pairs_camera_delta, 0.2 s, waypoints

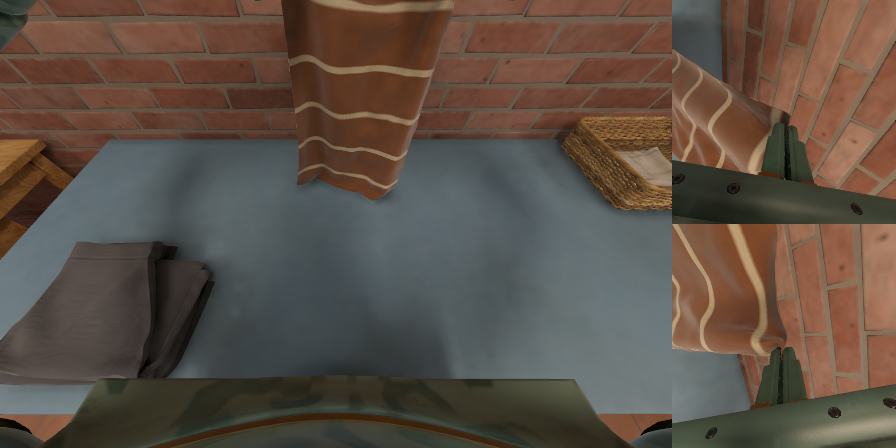R 186 -354 320, -14 -39 91, -4 -92 -40, 2. L -63 -354 317, 21 -39 90, 0 -91 -40, 2. Base. Head 0 56. Camera 497, 0 -56 -83

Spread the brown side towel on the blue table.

R: position x=+1 y=-8 z=-4 rotation rx=+1.0 ry=-1.0 rz=+1.6 grip=-2 | L: position x=-1 y=-9 z=-3 rotation rx=+1.0 ry=+0.0 rz=+0.0 grip=-2 | base forward=+0 left=+0 turn_left=+0.0
